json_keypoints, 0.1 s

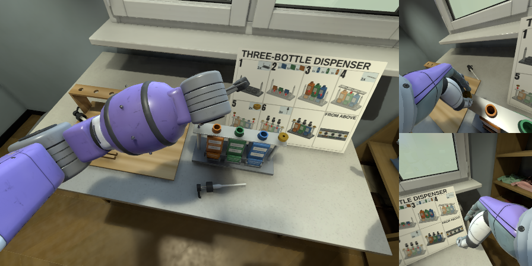R 408 -449 243, 45 45 -78, 71 -70 0, 31, tips 15 15 124, 15 78 125, 6 43 74, -10 40 66. L 482 28 180, 15 -17 -97, -76 -65 0, 16, tips 15 -29 124, 24 -59 125, 7 -62 126, -10 -42 56. Base. Head 3 54. Camera 148 3 572, 58 3 -81, 5 -100 0
{"right": {"points": [354.4, -502.8, 335.6, 389.9, -431.4, 242.5, 425.9, -466.9, 242.7], "thumb": [14.7, 15.0, 124.2], "index": [15.2, 77.8, 125.3], "middle": [6.3, 43.5, 73.9], "ring": [-10.0, 40.3, 65.8]}, "left": {"points": [464.1, 48.4, 296.7, 468.2, 16.5, 179.7, 495.7, 40.0, 179.8], "thumb": [15.1, -29.4, 124.2], "index": [24.4, -58.9, 125.3], "middle": [6.7, -62.2, 125.6], "ring": [-10.0, -42.5, 55.7]}, "base": [0.0, 0.0, 0.000], "head": [0.051, 0.948]}

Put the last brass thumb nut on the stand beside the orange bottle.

{"right": {"points": [354.3, -502.6, 335.8, 389.9, -431.3, 242.7, 425.6, -466.5, 242.9], "middle": [6.3, 43.4, 73.6], "ring": [-10.0, 40.3, 65.9]}, "left": {"points": [464.4, 43.2, 297.7, 473.1, 16.2, 180.6, 489.5, 30.0, 180.6], "thumb": [17.0, -48.8, 117.9], "index": [22.1, -50.5, 122.3], "middle": [5.6, -52.3, 121.2], "ring": [-9.9, -42.1, 56.4]}, "base": [0.1, 0.0, 0.000], "head": [0.049, 0.946]}
